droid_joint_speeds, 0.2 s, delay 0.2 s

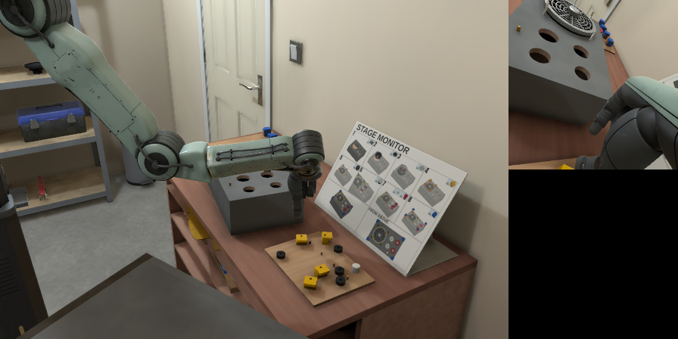R joints 39 30 71 37 -97 -82, 595 -252 120, 0 0 -100, 65 76 0, 20, tips 20 28 148, 20 83 150, 8 52 88, -13 49 79. Torso joints 794. Base. Camera -69 -1046 747, 49 75 -45, 83 -56 -2

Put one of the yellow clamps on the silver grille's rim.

[0.02, 0.13, -0.50, -0.02, 0.19, -0.34, 0.79, 0.000, 0.000, 0.000, 0.000, 0.000, 0.000, 0.000, 0.000, 0.000, 0.000, 0.000, 0.000, 0.000, 0.000, 0.000, 0.00]
